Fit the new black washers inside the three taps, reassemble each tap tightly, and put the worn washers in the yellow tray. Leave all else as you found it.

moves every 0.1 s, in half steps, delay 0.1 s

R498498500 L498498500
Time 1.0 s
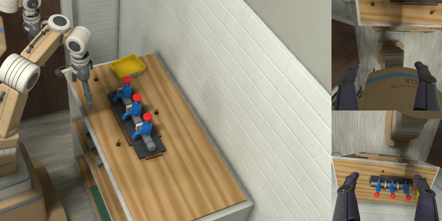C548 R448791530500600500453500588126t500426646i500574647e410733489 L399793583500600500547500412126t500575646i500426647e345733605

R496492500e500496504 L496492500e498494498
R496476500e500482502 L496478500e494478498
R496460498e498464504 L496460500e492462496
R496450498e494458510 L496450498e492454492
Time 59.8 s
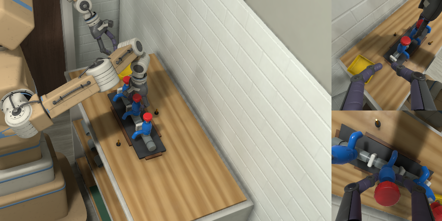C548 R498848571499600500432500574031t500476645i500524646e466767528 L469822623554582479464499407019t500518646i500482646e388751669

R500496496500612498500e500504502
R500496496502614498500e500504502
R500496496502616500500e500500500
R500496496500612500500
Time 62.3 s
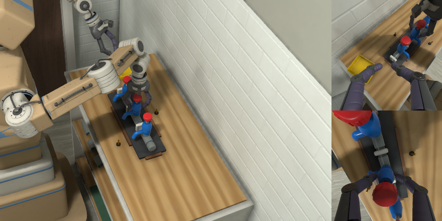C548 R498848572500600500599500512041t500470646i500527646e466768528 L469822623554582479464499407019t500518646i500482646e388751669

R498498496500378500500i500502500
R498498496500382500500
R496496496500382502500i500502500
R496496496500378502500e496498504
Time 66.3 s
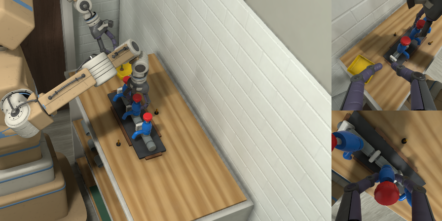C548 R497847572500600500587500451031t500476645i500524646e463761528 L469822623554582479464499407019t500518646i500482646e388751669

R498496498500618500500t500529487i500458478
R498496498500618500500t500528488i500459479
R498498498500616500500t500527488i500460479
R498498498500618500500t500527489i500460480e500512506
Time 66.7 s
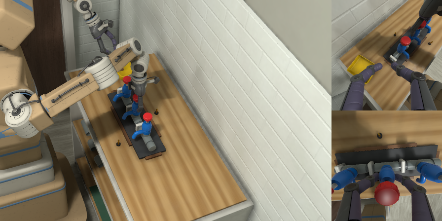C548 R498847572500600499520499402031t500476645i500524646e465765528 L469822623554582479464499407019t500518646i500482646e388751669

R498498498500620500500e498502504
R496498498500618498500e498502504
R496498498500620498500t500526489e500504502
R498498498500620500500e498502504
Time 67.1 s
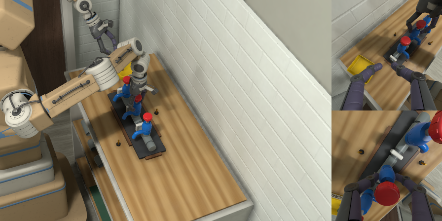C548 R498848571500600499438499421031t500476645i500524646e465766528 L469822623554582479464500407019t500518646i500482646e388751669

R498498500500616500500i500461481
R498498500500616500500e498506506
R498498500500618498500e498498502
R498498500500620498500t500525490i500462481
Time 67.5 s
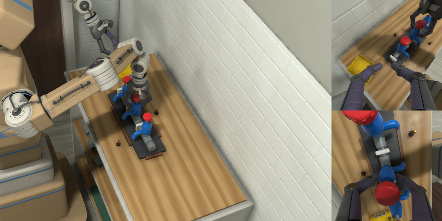C548 R498848571499600500400499496032t500476645i500524646e465767528 L469822623554582479464500407019t500518646i500482646e388751669

R498498500500618498500e500504502
R498498500502616500500e498498502
R500498500500618500500e498502504
R500498500500618498500e498506506
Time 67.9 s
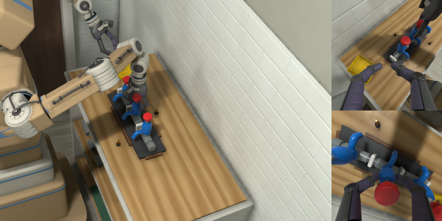C548 R497848571499600500433500574032t500476645i500524646e466766527 L469822623554582479464499407019t500518646i500482646e388751669

R500498500500618498500e500508504
R500498498500618498500e498502504
R500498498500618500500e498502504
R500498498500618498500e498504506
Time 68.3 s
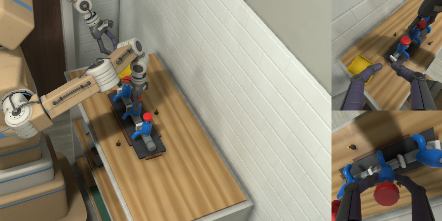C548 R497848571500600500513500599032t500476645i500524646e466766527 L469822623554582479464499407019t500518646i500482646e388751669

R500498498500618498500i500464483e498506506
R500498498500616498500e498506506
R500498498502618500500
R500498498502612500500
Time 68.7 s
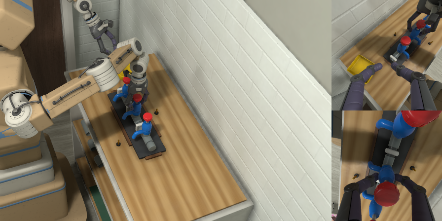C548 R497848572500600500584500555032t500475645i500523646e466767528 L469822623554582479464499407019t500518646i500482646e388751669

R500498498500598500500
R498498498500562498500t500525490
hold
hold
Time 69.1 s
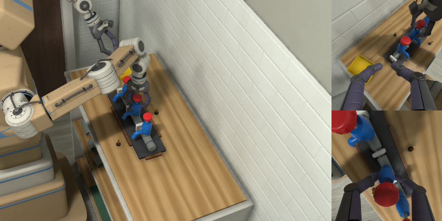C548 R497848572500600500600500491032t500475645i500523646e466770529 L469822623554582479464499407019t500518646i500482646e388751669

hold
R498498498500498500500t500513496i500481494
Rt500499500i500499500
R498498498500496500500t500498500i500502500
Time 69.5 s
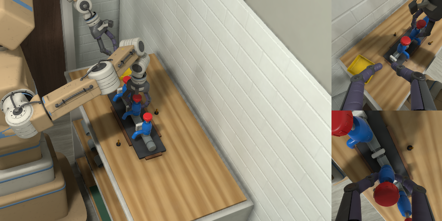C548 R498848572500600500599500489032t500475646i500524646e466770528 L469822623554582479464499407019t500518646i500482646e388751669

R498500496500490500500t500496500i500504500
R498500496500466500500e498492500
R496498496500438500500
R496496496500408500500
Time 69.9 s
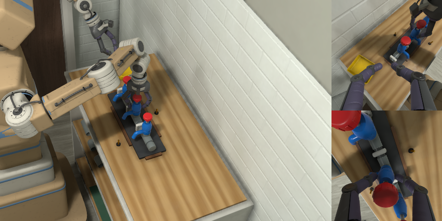C548 R498848572500600500600500506040t500470646i500527646e466769528 L469822623554582479464499407019t500518646i500482646e388751669

R496498496500390500500i500501500
R496498496502384500500i500502500
R498496498502384500500
R498498496500382500500t500499500
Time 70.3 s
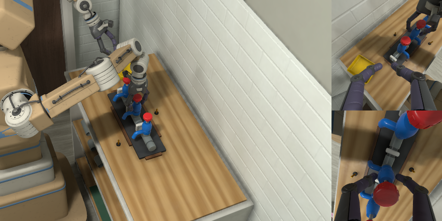C548 R498848572500600500566500576042t500470646i500529646e466766527 L469822623554582479464499407019t500518646i500482646e388751669

R498498496500382500500
R496498498500384500500e496500506
R498496498500384500500e500510506
R498498498500382500500
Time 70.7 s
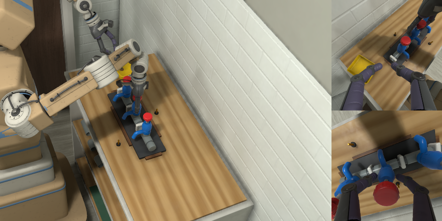C548 R498848572500600500486500599044t500469646i500529646e465762527 L469822623554582479464499407019t500518646i500482646e388751669

R498498496500382500500e498504506
R496498496500382500500e500510506
R498498496500384500500
R498498496500384500500e498506508
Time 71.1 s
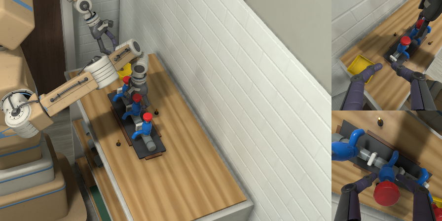C548 R498848572500600500421500561044t500469646i500529646e465763527 L469822623554582479464499407019t500518646i500482646e388751669

R496498498500382500500e498508510
R498498498500384500500e498508508
R498496496500382500500e498508508
R498496496500382500500
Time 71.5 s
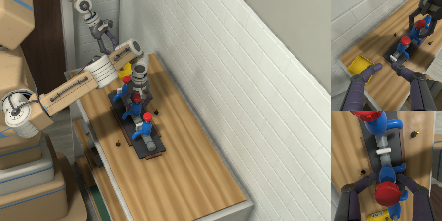C548 R498848572500600500405500470044t500469646i500529646e464763528 L469822623554582479464499407019t500518646i500482646e388751669

R498498498500380500500e498504506
R496498498500380500500e500510506
R496500498500384500500
R498498496500384500500e498502504
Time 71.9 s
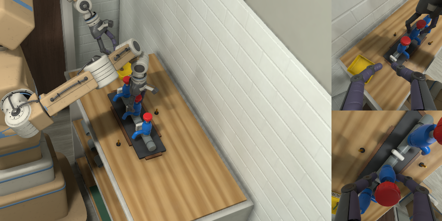C548 R498848572500600500461500408044t500469646i500529646e464763528 L469822623554582479464499407019t500518646i500482646e388751669

R498496496500380500500e500506504
R498498496500384502500e500508504
R498498498500382500500
R498498498500384500500e494492504
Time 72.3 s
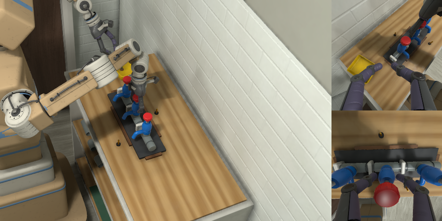C548 R498848571500600499535499406044t500469646i500529646e464763528 L469822623554582479464499407019t500518646i500482646e388751669

R496498498500384500500
R498496498502388500500
R496498496500402502500
R498496496500440500500
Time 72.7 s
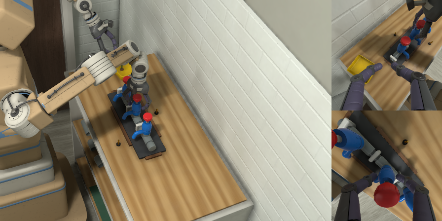C548 R498848572501600500596499473044t500469646i500529646e463759528 L469822623554582479464499407019t500518646i500482646e388751669

hold
hold
hold
Rt500510500i500496500
hold
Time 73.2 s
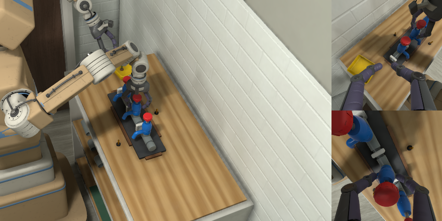C548 R498848572501600500599499490044t500469646i500530646e462758528 L469822623554582479464499407019t500518646i500482646e388751669

Rt500504500i500496500
R500498496500502500500t500498500i500496501
Rt500508498i500490498
R498498498500508500500t500525490i500469487
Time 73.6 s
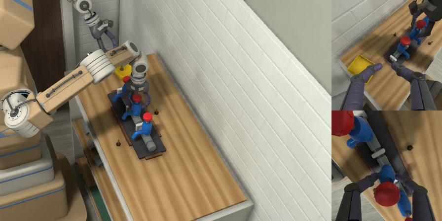C548 R497848572501600500599499489036t500473646i500526647e462758528 L469822623554582479464499407019t500518646i500482646e388751669

R498498498500532500500t500539480i500454472
R498498498500560500500t500540478i500450467
R500498498502586500500t500540478i500450467
R500498498500604498500
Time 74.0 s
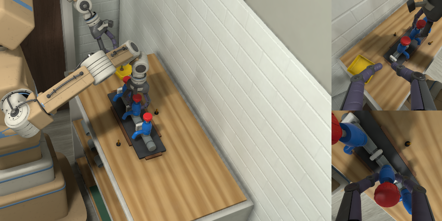C548 R497848572500600499594500467031t500476645i500524646e462759528 L469822623554582479464499407019t500518646i500482646e388751669

R500496498500612498500
R498496496500614500500
R498498496500612500500
R498498496500614500500
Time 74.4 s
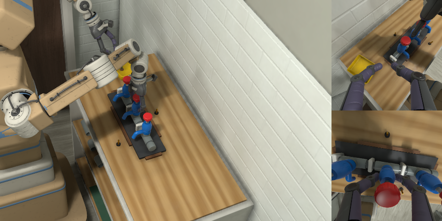C548 R497848572500600500543500410031t500477645i500524646e464763528 L469822623554582479464499407019t500518646i500482646e388751669

R498498496500614500500
R498498498500614500500e500514508
R496498498500614500500e496504508
R496498498500612498500t500538479i500449466
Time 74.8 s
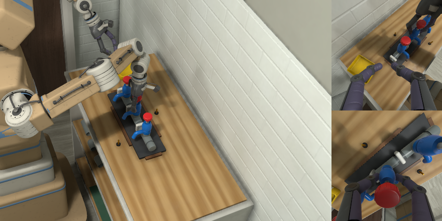C548 R498848572499600500461499408031t500477645i500524646e466767528 L469822623554582479464499407019t500518646i500482646e388751669

R496498498500614500500e498506506
R496498498500614500500e496500506
R496498498500614500500e498502504
R496498500500612500500e498502504
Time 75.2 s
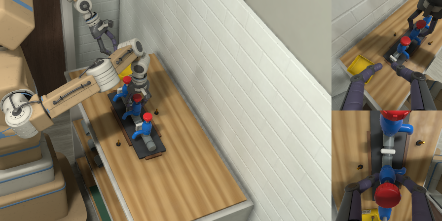C548 R498848571499600500406499466031t500477645i500524646e466767528 L469822623554582479464500407019t500518646i500482646e388751669

R496498500500614500500
R496498500500614498500e498504506
R498498500500614500500e498502504
R498498500500612500500e498502504
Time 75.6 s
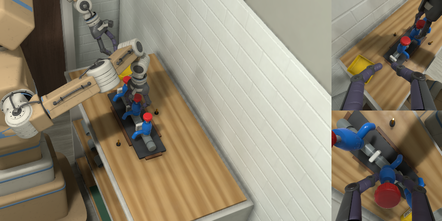C548 R498848571500600500412500547031t500477645i500524646e466767528 L469822623554582479464500407019t500518646i500482646e388751669

R498498500500612498500e498502504
R498498500500614498500
R498498500500614500500e498506506
R500498500502614500500e496498506
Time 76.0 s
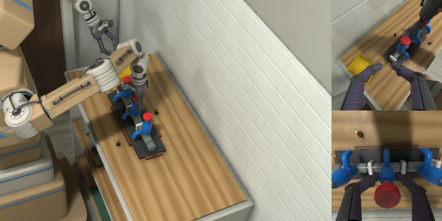C548 R497849571500600500475500597031t500477645i500524646e466767527 L469822623554582479464500407019t500518646i500482646e388751669

R500498500500612498500
R500498500500612498500e496506510
R500498500500612500500e496500506
R500498500500612498500
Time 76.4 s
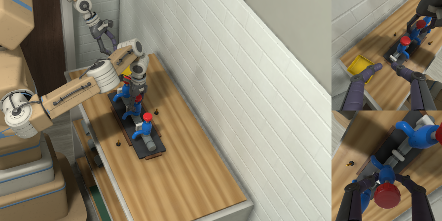C548 R497849571500600500554500584031t500477645i500524646e466767528 L469822623554582479464500407019t500518646i500482646e388751669

R500498498500594498500e500508504
R500498498500574500500
R500498498500556500500
R500498498500544498500
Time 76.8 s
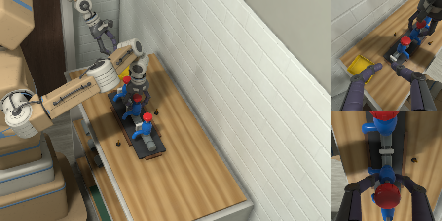C548 R497849572500600500595500530031t500477645i500524646e466768528 L469822623554582479464499407019t500518646i500482646e388751669

R500498498502534498500
R500498498502526500500
R500498498500522500500
R500498498500518500500
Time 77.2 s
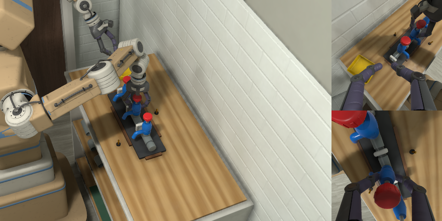C548 R497849572500600500600500502031t500477645i500524646e466770528 L469822623554582479464499407019t500518646i500482646e388751669

hold
hold
R498498496500500500500
hold
hold
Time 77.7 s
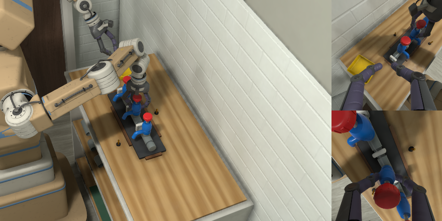C548 R497849572500600500600500494031t500477645i500524646e466770529 L469822623554582479464499407019t500518646i500482646e388751669

hold
R498498496500500500500
hold
hold
hold
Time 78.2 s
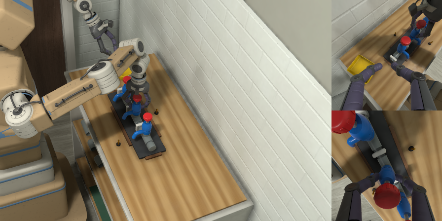C548 R497849572500600499600500493031t500477645i500524646e466770529 L469822623554582479464499407019t500518646i500482646e388751669

Rt500537481i500451468
Rt500519493i500473489
R500498498502496498500t500499500i500500501
Rt500498500i500502500
R498498496500494500500t500497500i500504500e496494504
R498498496500484500500t500498500i500504500
R498498496500470500500
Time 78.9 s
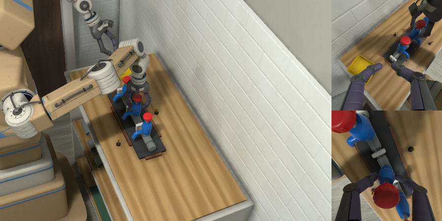C548 R498849572500600500600500495037t500473646i500526646e466769528 L469822623554582479464499407019t500518646i500482646e388751669

R498498496500448500500
R496498498500424500500t500500499
R496498496500416500500
R498498496500414500500
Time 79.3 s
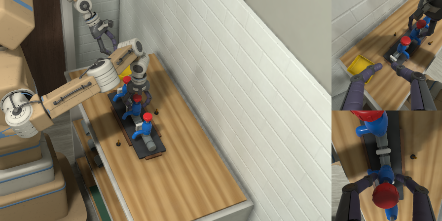C548 R498849572501600500595500532042t500471646i500529646e466767528 L469822623554582479464499407019t500518646i500482646e388751669

R498498496500420502500
R496498496500430500500
R496498496502454500500
Rt500500501
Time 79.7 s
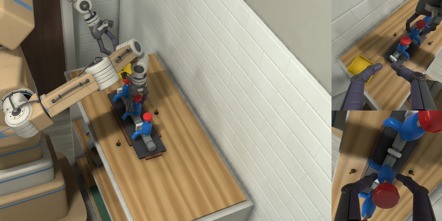C548 R498849572500600500561500579041t500471645i500529646e465765527 L469822623554582479464499407019t500518646i500482646e388751669

R498498498t500499501
Ri500501500
Rt500499500
Rt500504500i500495500
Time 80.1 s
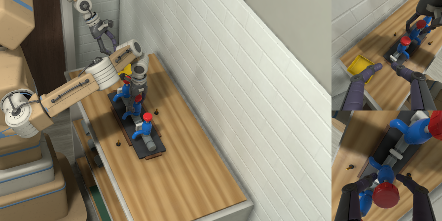C548 R498849572500600500555499584042t500470646i500529646e465764527 L469822623554582479464499407019t500518646i500482646e388751669

Ri500495500
Rt500504500
Rt500499500i500496500
Rt500501500i500499500
